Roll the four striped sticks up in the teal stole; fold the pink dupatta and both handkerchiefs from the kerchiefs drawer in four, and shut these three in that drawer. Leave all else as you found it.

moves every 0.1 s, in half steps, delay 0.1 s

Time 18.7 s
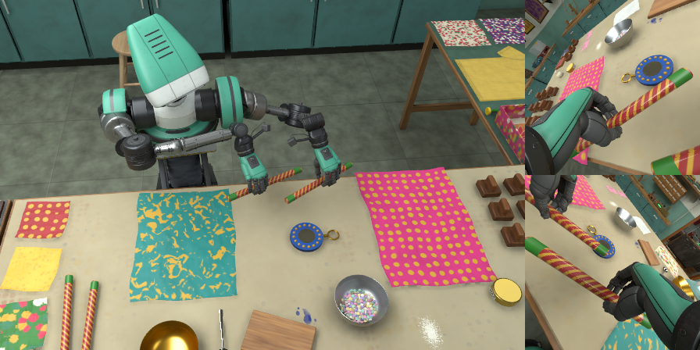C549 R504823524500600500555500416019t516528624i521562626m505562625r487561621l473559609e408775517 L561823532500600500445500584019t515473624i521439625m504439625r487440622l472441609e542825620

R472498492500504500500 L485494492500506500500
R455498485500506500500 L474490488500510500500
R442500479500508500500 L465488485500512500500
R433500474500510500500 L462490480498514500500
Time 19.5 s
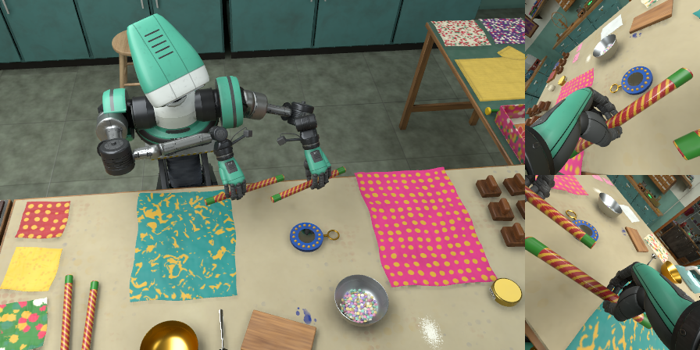C549 R484823516501600500546500411019t516528624i521562626m505562625r487561621l473559609e391774510 L550820526500600500457500590019t515473624i521439625m504439625r487440622l472441609e545821617

R435500464500510502500 L465494473500512500500
R437498461500510500500 L465494471498510500500
R437498459500512500500 L465496471498510500500
R439500457500512502500 L467494469500510500500
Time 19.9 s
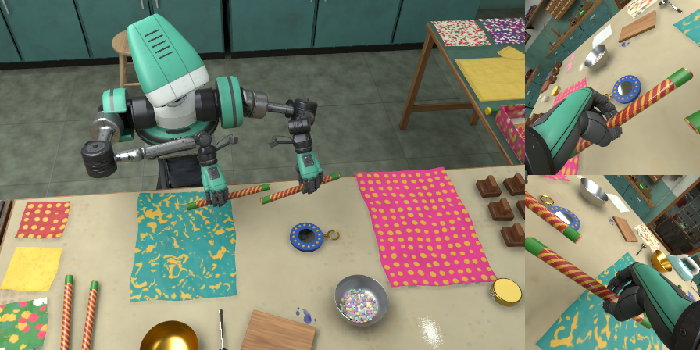C549 R470823508500600500538499408019t515528624i521562625m505562625r487561621l473559609e377774507 L543819520500600500465500594019t515473624i521439625m504439625r487440622l472441609e548814614

R440502457500512502500 L469494469500510502500
R444502452500512500500 L469496469498510502500
R445502450500512500500 L469496469498510500500
R447504448500510500500 L471496468500508500500
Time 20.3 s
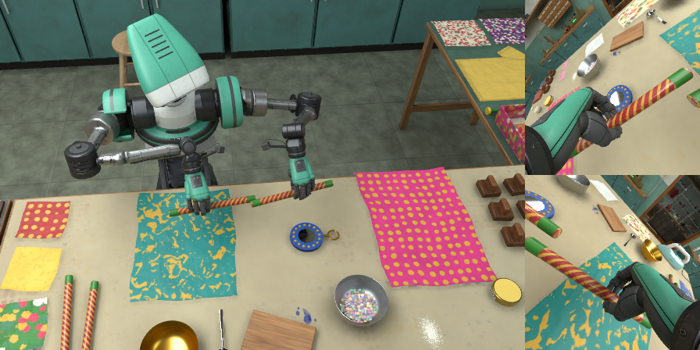C549 R456823498500600500530500404019t515528624i521562625m505562625r487561621l473559609e364775507 L535819513500600500473500596019t515473624i521439625m504439625r487440622l472441609e551804612

R449506447500510500500 L470498466500506500500
R451510447500512500500 L470498466498506500500
R453512445500512500500 L472496466498506500500e493418479
R455514444500510500500 L476496463500506500500e489424469
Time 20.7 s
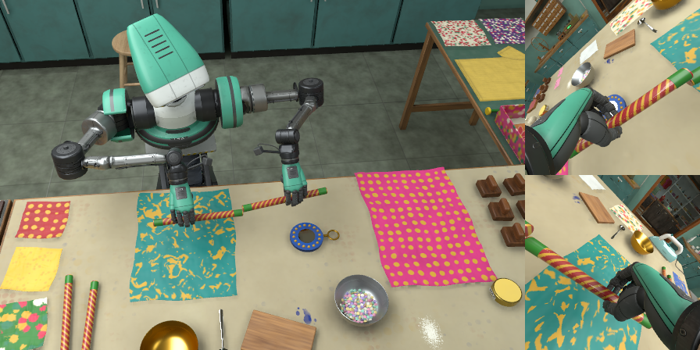C549 R445825487500600500522500402019t515528624i521562625m505562625r487561621l473559609e354778509 L529818506500600500478500598019t515473624i521439625m504439625r487440622l472441609e552784609

R457518444500510500500 L476498461500506502500e486432466
R466530453498508500500 L476498463498506502500
R476542463498504500500 L479498467498504500500t497479493m500503499
R486538478500502500500 L484498474
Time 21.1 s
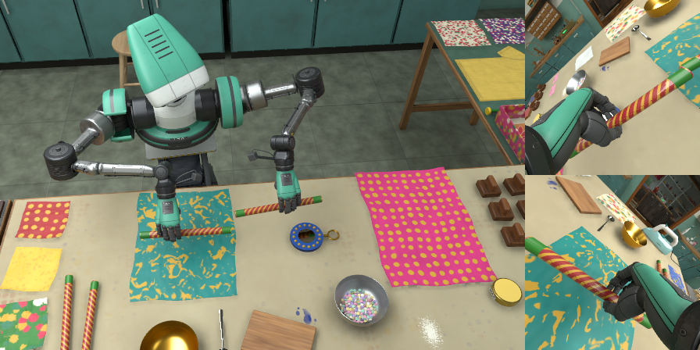C549 R436830476500600500515500401019t515528624i521562625m505562625r487561621l473559609e347781510 L523818497500600500482500598019t515473624i521439625m504439625r487440622l472441609e549769602

R492528489t499520493m499496499 L489498483498502500500
R497516496 L495498493
R500504500
hold
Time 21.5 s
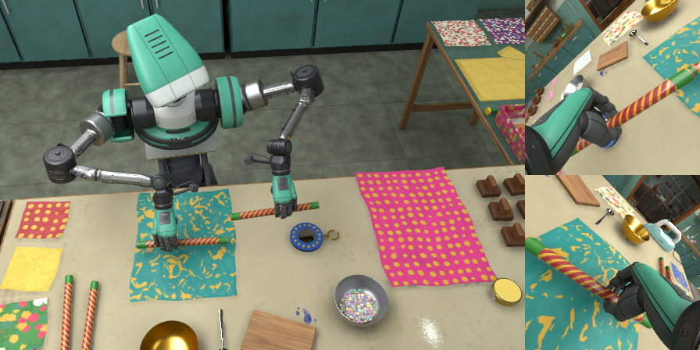C549 R434837472500600500514500401019t515529624i521562626m504562625r487562622l473559609e345784510 L521818493500600500484500599019t514472624i521439625m504438625r487439622l472441609e547765598

hold
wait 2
R500502500
R502506502 Lt499479493i500511496
R502514502
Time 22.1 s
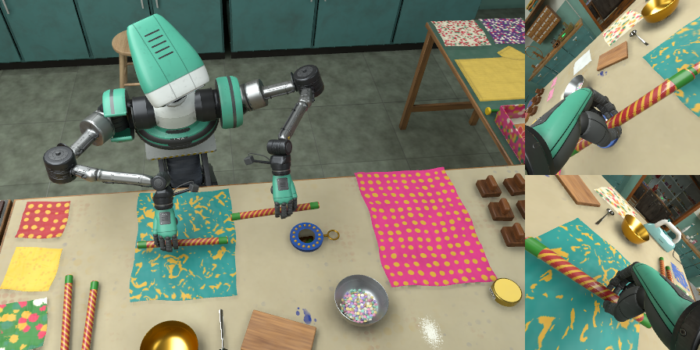C549 R434837472500600500514500401019t515529624i521562626m503563625r487562622l473559609e346784510 L521818493500600499484501599019t514472624i521439625m504438625r487439622l472441609e547765598

R502518502
R504520501
R504520501
R504516499
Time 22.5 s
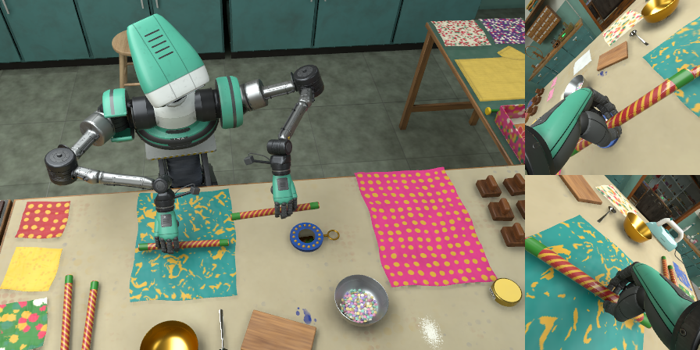C549 R435841472500600500514500401019t515529624i521562626m503563625r487562622l473559609e346786510 L521818493500600499484501599019t514472624i521439625m504438625r487439622l472441609e547765598

R502510500
hold
hold
hold
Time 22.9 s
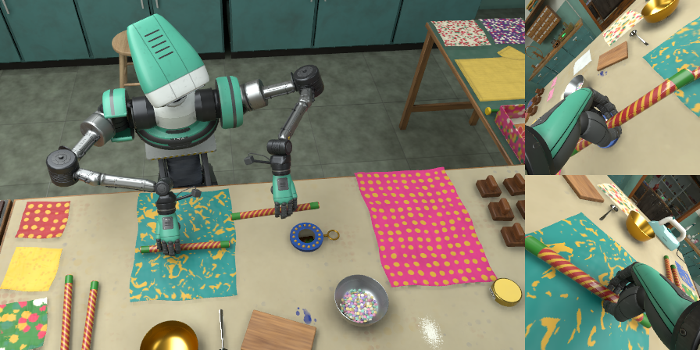C549 R435843472500600500514500401019t515529624i521562626m503563625r487562622l473559609e347787509 L521818493500600499484501599019t514472624i521439625m504438625r487439622l472441609e547765598

hold
Rt499515496i499491497m501496499r501498499
Rt500505499i500497499m500499500r500499500 Lt500480494
Rt500499500i500501500m500501500r500501500l500501500
Rt500499500i500501500l500502500
Rt500499500i500502500m500502500r500502500l500503500
Rt500498500i500502500m500503500r500503500l500503500
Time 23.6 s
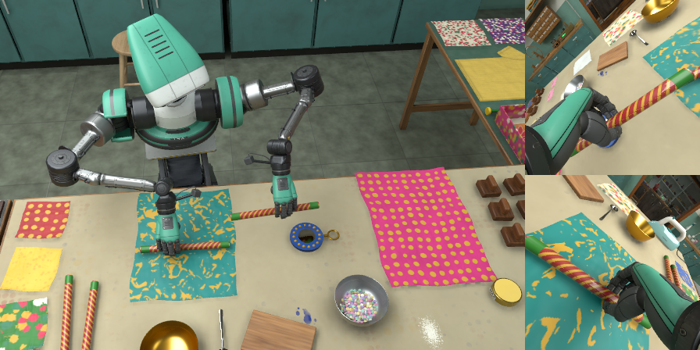C549 R435843472500600500514500401022t515527624i521564626m503564625r487563622l473560609e347787509 L521818493500600499484501599019t515472624i521439625m504438625r487439622l472441609e547765598

Rt500495500i500507500m500506500r500507500l500507500
Rt500494500i500507500m500507500r500509500l500510500
Rt500497500l500510500
Rr500503500l500508500
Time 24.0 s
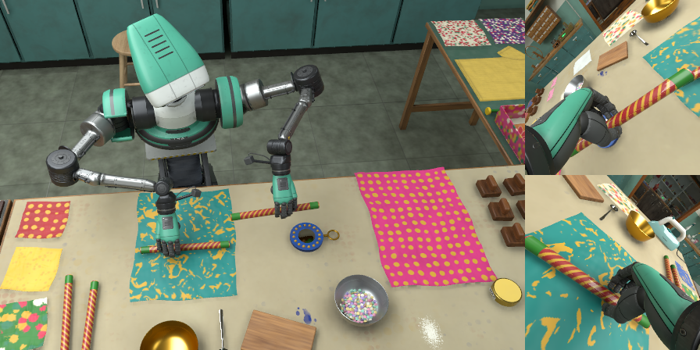C549 R435843472500600500514500401033t515522624i521570626m503570625r487570622l472567609e347787509 L521818493500600499484501599019t515472624i521439625m504438625r487439622l472441609e547765598

Rl500504500
hold
hold
hold
R500486500
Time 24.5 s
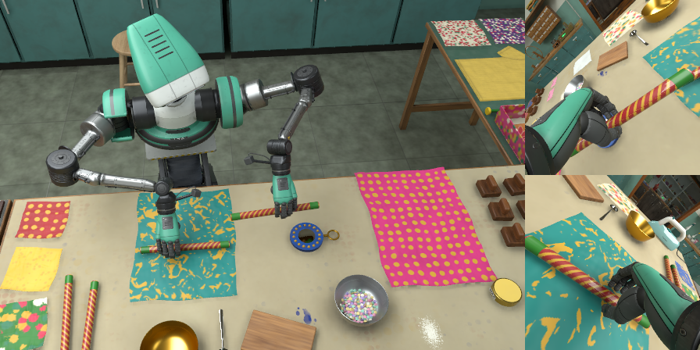C549 R435843472500600500514500401036t515521624i521572626m503572625r487573622l472575609e347787509 L521818493500600499484501599019t515472624i521439625m504438625r487439622l472441609e547765598

R500470500
R496452499500504500500 L500498500
R491440493500508500500
R477446483500518500500
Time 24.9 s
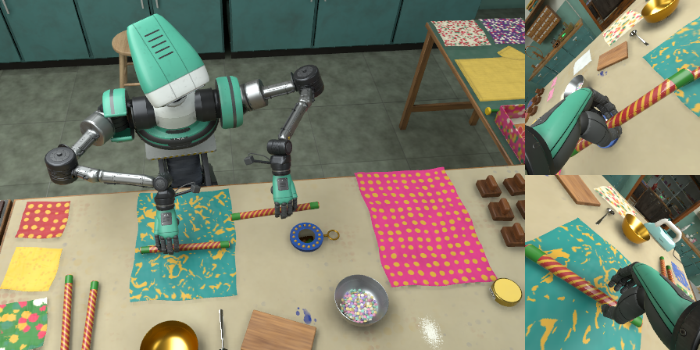C549 R435836472500600500512500401036t515521624i521572626m503572625r487573622l472575609e347785510 L521818493500600499484501599019t515472624i521439625m504438625r487439622l472441609e547765598

R465458473500528500500
R458470468500534500500
R458476466500534500500
R458484466500534500500
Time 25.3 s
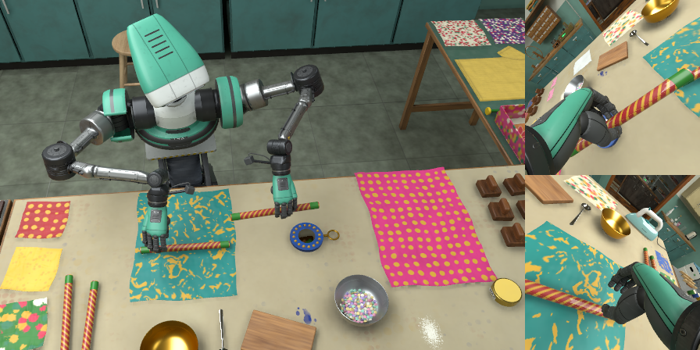C549 R427827466500600500491500400036t515521624i521572626m503572625r487573622l472575609e346781511 L521818493500600499484501599019t515472624i521439625m504438625r487439622l472441609e547765598

R458488466500534500500
R458492466500534502500
R458496466500532502500
R460498466498532500500
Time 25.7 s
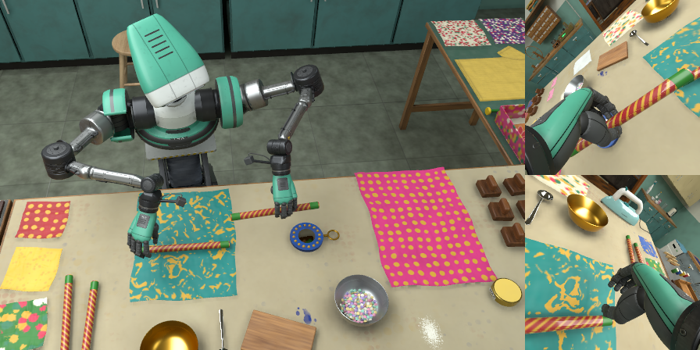C549 R418825459500600500466500406036t515521624i521572626m503572625r487573622l472575609e345780511 L521818493500600499484501599019t515472624i521439625m504438625r487439622l472441609e547765598

R458500466498534500500
R458500468500534500500
R458500468500534500500
R458500466500534500500
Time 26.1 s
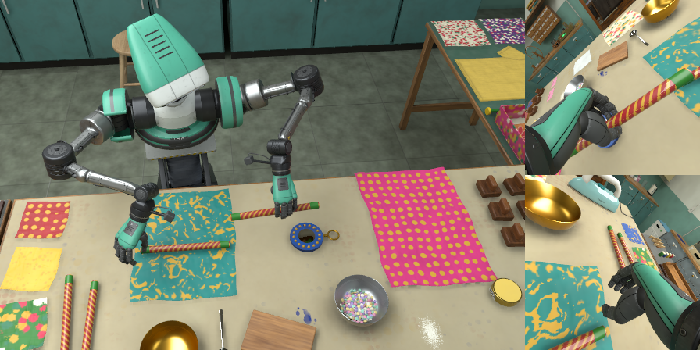C549 R409825452500600500443500418036t515521624i521572626m503572625r487573622l472575609e346780511 L521818493500600499484501599019t515472624i521439625m504438625r487439622l472441609e547765598

R456500464500534500500
R456498464500532500500
R456498466500532502500
R458500464498534502500
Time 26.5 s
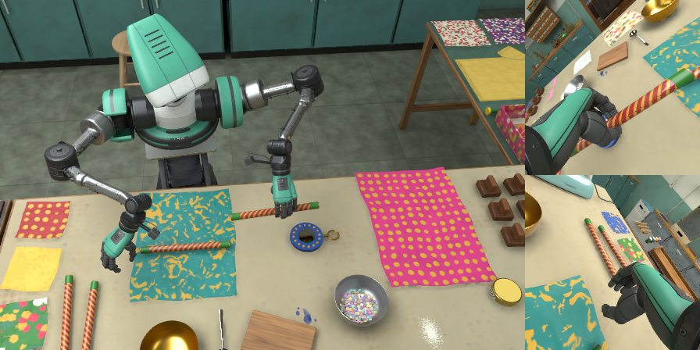C549 R399825444500600500425501434036t515521624i521572626m503572625r487573622l472575609e348781510 L521818493500600499484501599019t515472624i521439625m504438625r487439622l472441609e547765598

R458500464498534500500 Lt501479493
R458498462500534500500
R458498462500534500500
R457504460498534500500
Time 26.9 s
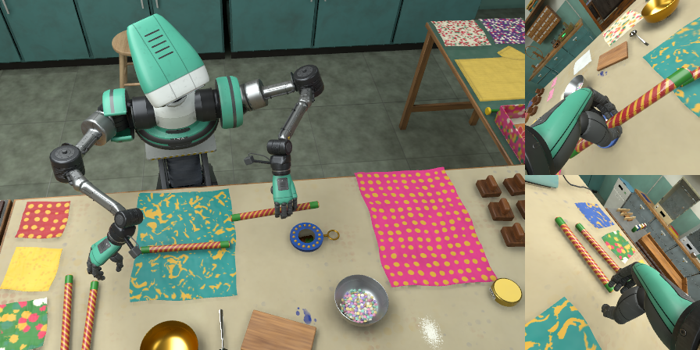C549 R390825436500600501410500456036t515521624i521572626m503572625r487573622l472575609e352781508 L521818493500600499484501599019t515472624i521438625m504438625r487440622l472441609e547765598

R457510458498532500500
R457518458500532500500
R461524460500530500500
R471522468498522500500
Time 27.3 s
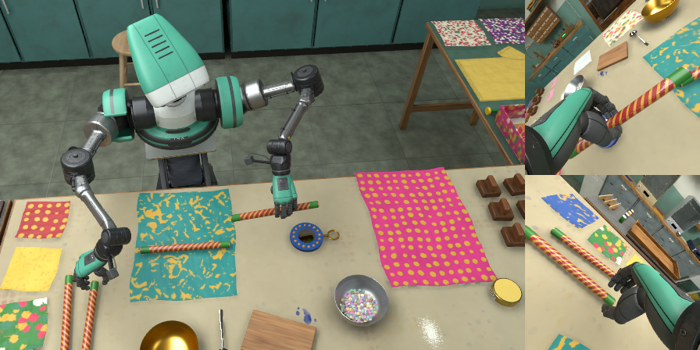C549 R380829427500600501402501479036t515521624i521572626m503572625r487573622l472575609e360783506 L521818493500600499484501599019t516472624i521438625m504438625r487440622l472441609e547765598

R478516479498514502500
R488508490498508502500 Lt499480494i499512496
hold
R500498500
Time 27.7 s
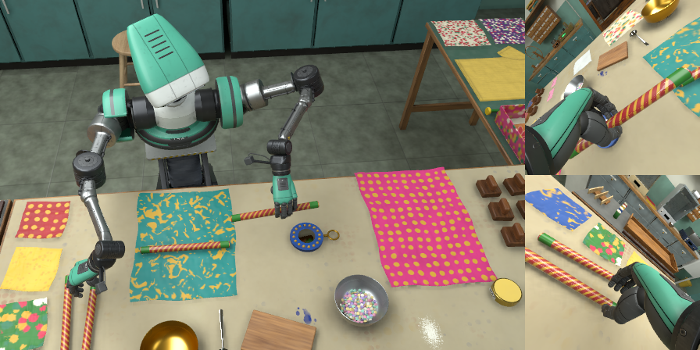C549 R376832423500600500401500489036t515521624i521572626m503572625r487573622l472575609e369786505 L521818493500600499484501599019t515472624i521438625m504438625r487440622l472441609e547765598

hold
hold
L500500502496500499500
L500498502491500497500
L499498504483500497500
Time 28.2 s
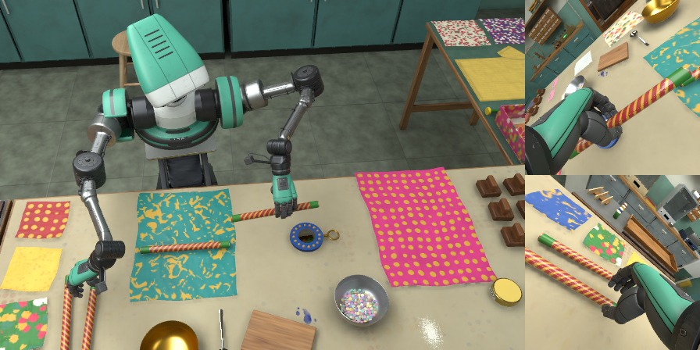C549 R376832423499600500401499489036t515521624i521572626m503572625r487573622l472575609e369786505 L521818493501600497484503599019t515472624i521438625m504438625r487440622l472441609e548765598

L499498504477500498500
L499500504475500496500
L499500504473500496500
L497500505473500496500
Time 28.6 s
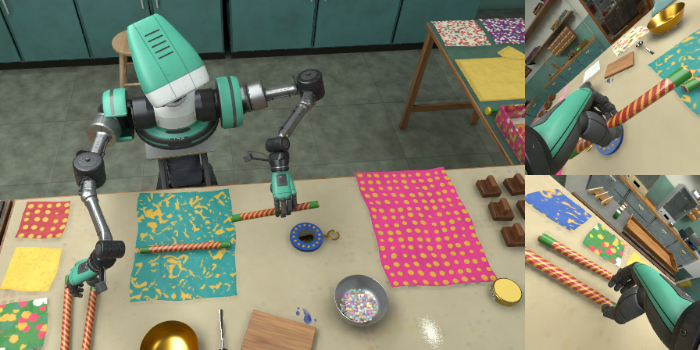C549 R376832423499600500401499489036t515521624i521572626m503572625r487573622l472575609e369786505 L521818493503598481484519597019t515472624i521438625m504438625r487440622l472441609e550774604

L499500504477500496500
L499500504481500497500
L498500502488500498500
L498500500494500499500
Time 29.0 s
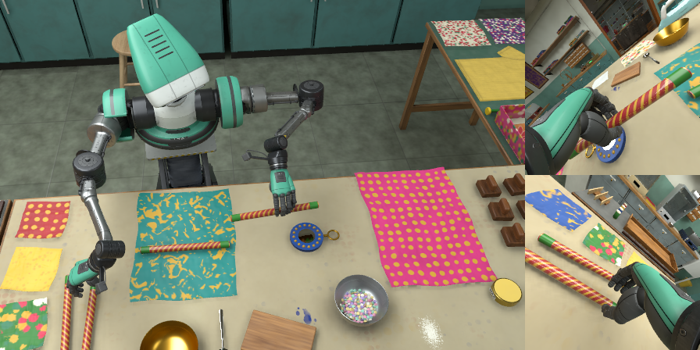C549 R376832423499600500401499489036t515521624i521572626m503572625r487573622l472575609e369786505 L521818494505594465485535592019t515472624i521438625m504438625r487440622l472441609e552790609

hold
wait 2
Lt498480493r501506498
hold
hold
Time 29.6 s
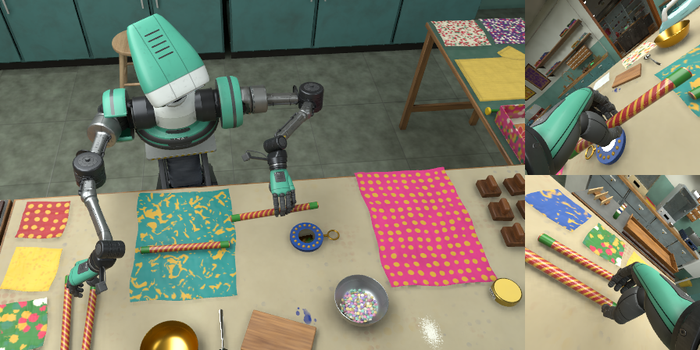C549 R376832423499600500401499489036t515521624i521572626m503572625r487573622l472575609e369786505 L520818493506593464485537592019t515472624i521438625m504438625r487440622l472441609e552792610

Le500508500
Re498502500 Le499522496
L500498500e499542492
Le496562486
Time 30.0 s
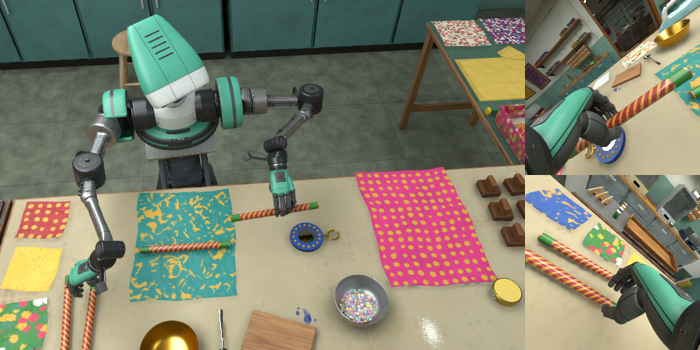C549 R376832423499600500401499489036t515521624i521572626m503572625r487573622l472575609e369786505 L521818493506593464485537592019t515472624i521439625m504438625r488440622l472441609e552795609

Le491578483
Le487584480
Le480584475
Le473584472
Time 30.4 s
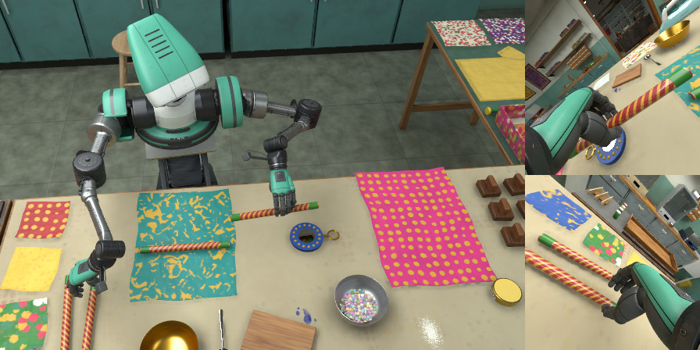C549 R376832423499600500401499489036t515521624i521572626m503572625r487573622l472575609e369786505 L521818494505593464485537592019t515472624i521439625m504438625r488440622l472441609e551810606

Le473572472
hold
hold
hold
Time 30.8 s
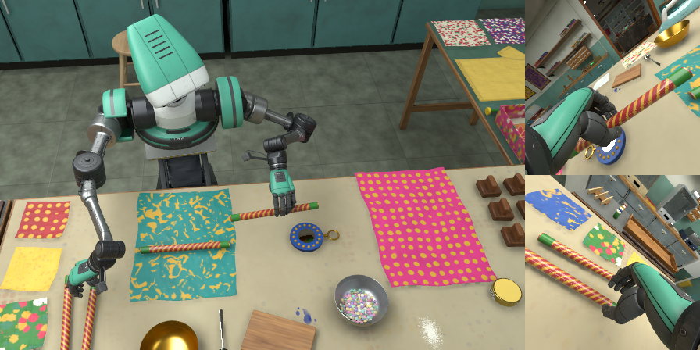C549 R376832423499600500401499489036t515521624i521572626m503572625r487573622l472575609e369786505 L521818493505593464485537592019t515472624i521439625m504438625r488440622l472441609e546824601

L498498502
hold
L497500496
L490500487504500499500
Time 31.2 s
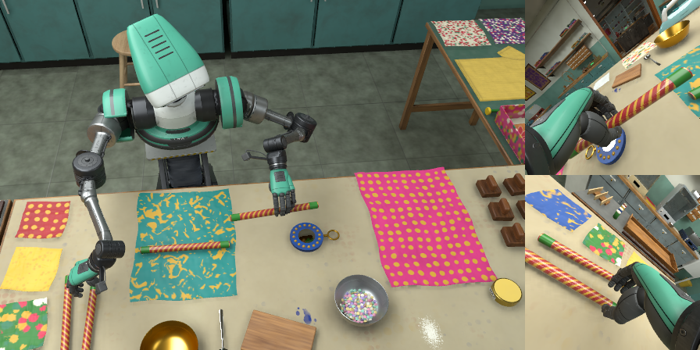C549 R376832423499600500401499489036t515521624i521572626m503572625r487573622l472575609e369786505 L520818494506593464485537592019t515472624i521439625m504438625r488440622l472441609e546824601

L480500477508502501500
L466500465512502502500e493502430
L454502455515504504500e480512410
L447502450517504503500
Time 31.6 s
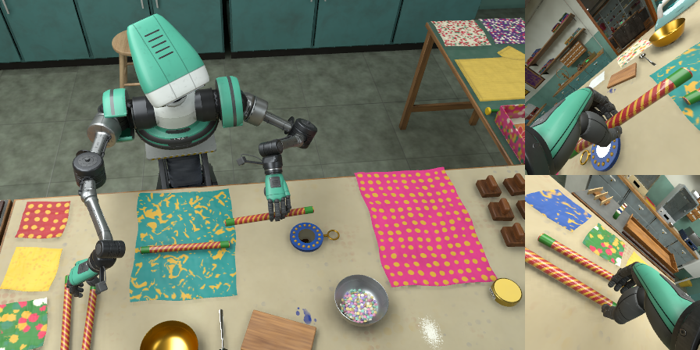C549 R377831423499600500401499489036t515521624i521572626m503572625r487573622l472575609e369786505 L515818488504596471485530594019t515472624i521439625m504438625r488440622l472441609e546823592

L442504453516504501500
L438504455514504502500
L435504460514504502500
L434504466512504502500
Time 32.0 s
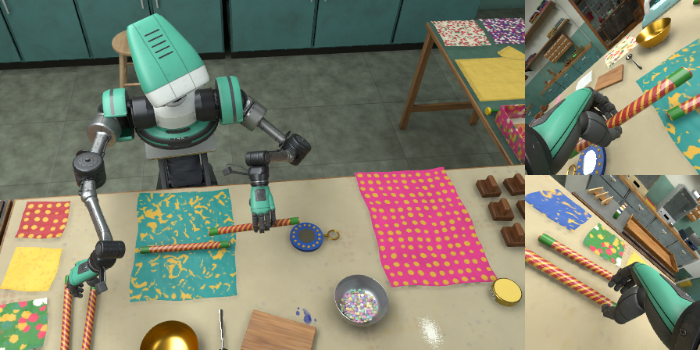C549 R376832423499600500401499489036t515521624i521572626m503572625r487573622l472575609e369786505 L502820478502599483488517598019t515472624i521439625m504438625r488440622l472441609e538825572

L431504473510504500500
L429504477510504500500
L430504479508504501500
L428506479509504503500
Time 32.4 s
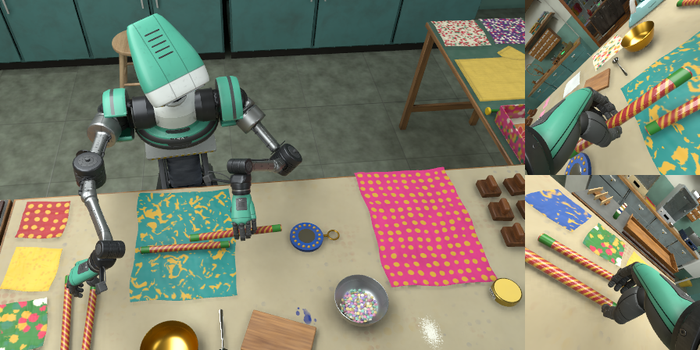C549 R376832423499600500401499489036t515521624i521572626m503572625r487573622l472575609e369786505 L487821472501600492491508599019t515472624i521439625m504438625r488440622l472441609e529824557

L428506481508504501500
L428506481506504501500
L428506483504502501500
L428510483504502501500
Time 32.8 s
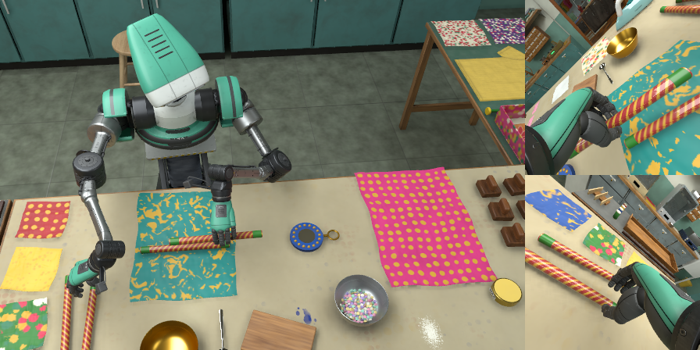C549 R376832423499600500401499489036t515521624i521572626m503572625r487573622l472575609e369786505 L471823468500600498494502600019t515472624i521439625m504438625r488440622l472441609e519823547

L429512485
L431518485
L435526486500500500500
L444534489
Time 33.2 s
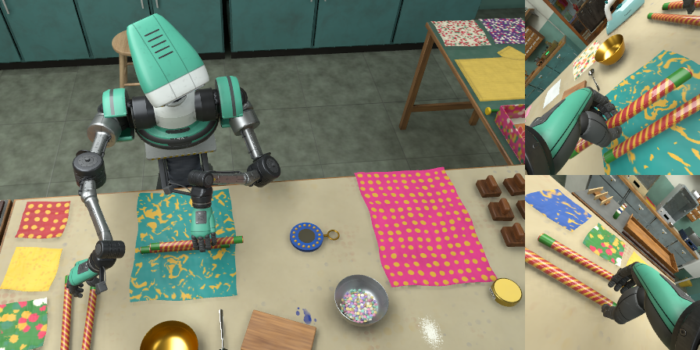C549 R376832423499600500401499489036t515521624i521572626m503572625r487573622l472575609e369786505 L456827465500600500494500600019t515472624i521439625m504438625r488440622l472441609e508822541

L452538489e476506492
L465532493e487502496
L479520497e495498497
L492508499e502496498
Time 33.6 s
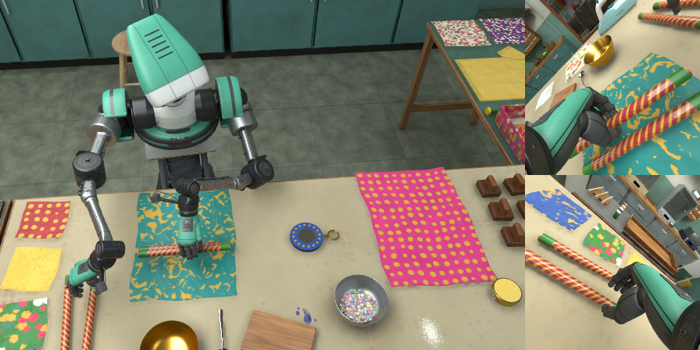C549 R376832423499600500401499489036t515521624i521572626m503572625r487573622l472575609e369786505 L447834463500600500494500600019t515472624i521439625m504438625r488440622l472441609e503824539

hold
hold
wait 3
Lt497480494
L500498502
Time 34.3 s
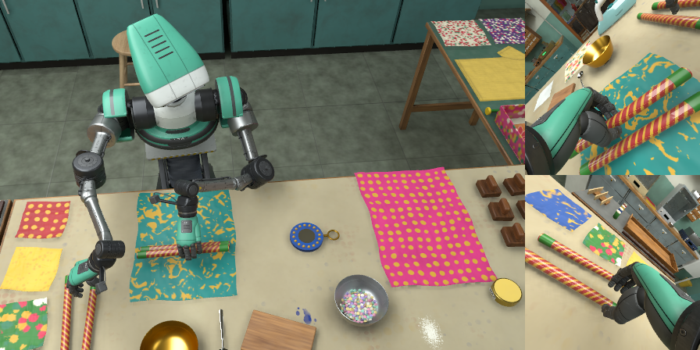C549 R376832423499600500401499489036t515521624i521572626m503572625r487573622l472575609e369786505 L446835463500600500494500600019t515472624i521439625m504438625r488440622l472441609e503823539

hold
hold
R500504498t500499500i500501500m501501500r500501500l500501500 L500502500
R497508494t500498500i500502500m501502500r500502500l500502500 L500506500
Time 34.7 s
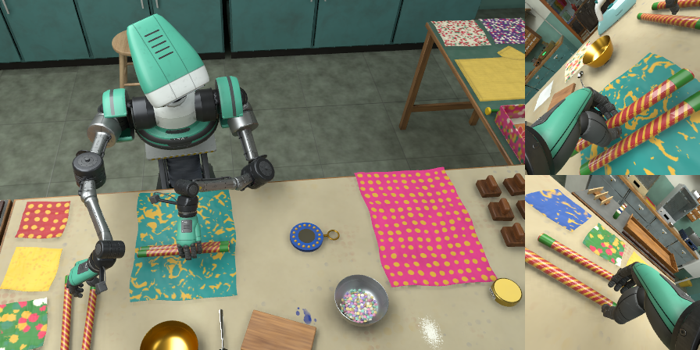C549 R376832423499600500401499489036t515521624i521572626m503572625r487573622l472575609e369786505 L446835463500600500494501600019t514473624i521439625m504438625r488440622l472441609e503823539

R496516488m500502500 L500512500
R496522486 L500516500
R500528490 L502518500
R501530494 L502520498
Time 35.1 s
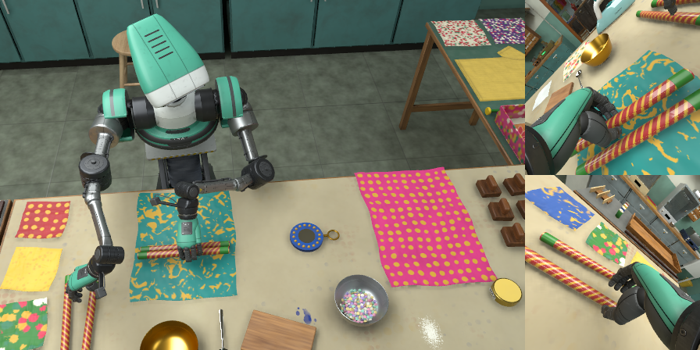C549 R376836421500600500401500489040t515520624i521574626m504574625r487575622l472576609e373788505 L446838463500600500494500600019t514473624i521439625m504438625r488440622l472441609e503824540

R499530496 L500520498
R499528496 L500518500
R500522498 L502512502t499480494r501506497
R500514500 L502508500
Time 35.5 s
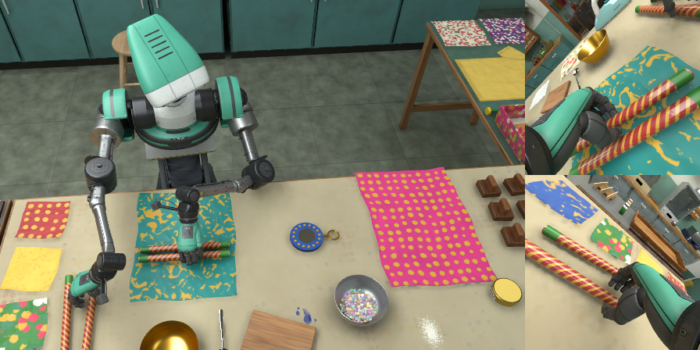C549 R376843420500600501401500489040t515520624i521574626m504574625r487575622l472576609e377791505 L446842462500600500494500600019t514473624i521439625m504438625r488440622l472441609e503826541

R500506500 L500504500
Lr500505498
hold
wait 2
R500498502
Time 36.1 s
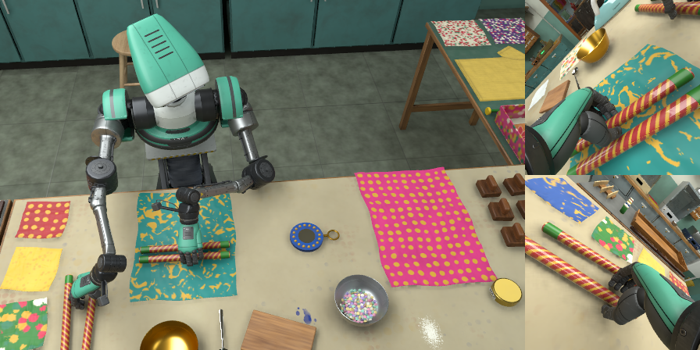C549 R376844420499600500401499489040t515520624i521574626m504574625r487575622l472576609e378792505 L446843462500600500494500600019t514473624i521439625m504439625r487440621l472441609e504827541

hold
hold
Rt500503500i500496500m500497500r500497500l500497500 Lt500484496i500508498m501502500r501504498
Rt500508500i500490500m500491500r500491500l500492500 Lt500495499i500503499m500501500r500501500
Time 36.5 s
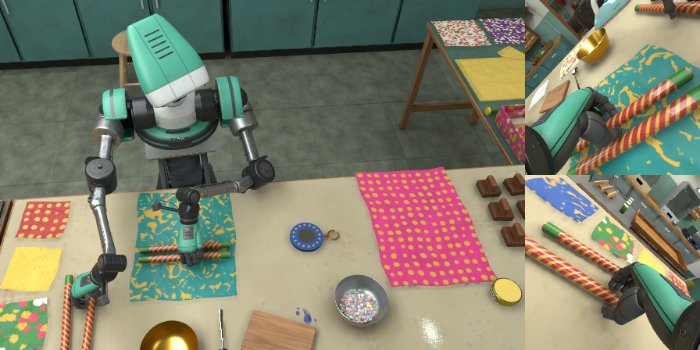C549 R376844420499600500401499489040t515520624i521574626m504574625r487575622l472576609e377792505 L446843462500600500494500600019t514473624i521439625m504439625r487440621l472441609e504827541

Rt500512500i500487500m500488500r500488500l500488500 Lt500501500i500499500m500499500r500499500l500499500
Rt500511500i500493500m500488500r500488500l500489500 Lt500501500i500499500r500499500l500498500
Rt500506500i500494499m500494499r500494500l500494500 Lt500502500i500498500m500498500r500498500l500497500
Rt501505498i500494498m500499499r500498499l500494500 Lt500502500i500498500m500497500r500498500l500497500
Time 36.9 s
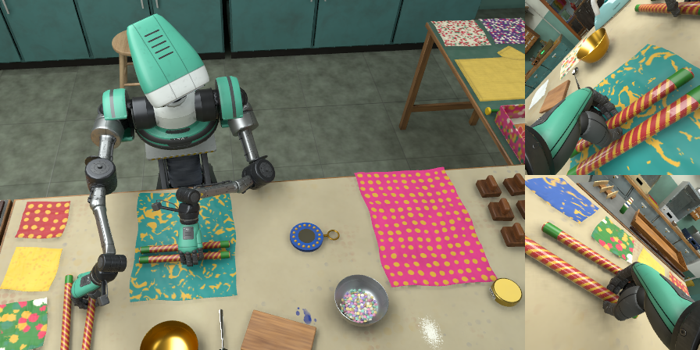C549 R376844420499600500401499489021t515528625i521564626m504563626r487563622l472565609e377792505 L447843462500600500494500600022t515475624i521437626m504437625r487438621l472440609e504827541

Rt502518494i500489497m501497498r500496499 Lt500505500i500493500m500494500r500493500l500493500
R500498500t503529489i499485495m501494497r501496499 Lm500494500r500492500l500491500
Rt503531488i499483494m500493497r501496499 Lt500503500l500490500
Rt503531488i499481493m500491497r501495498l501499500 Lt501500500m500498500r500497500
